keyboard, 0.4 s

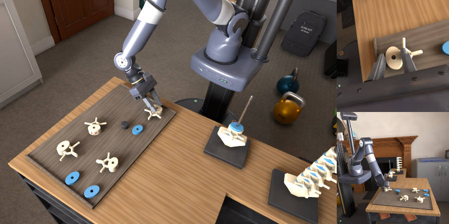R 14 671 662, 59 73 -34, -50 0 -87, 34. Base. Camera 716, 7 73 68, 100 -9 0

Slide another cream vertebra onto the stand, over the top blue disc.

> d8 r42 s5 x34
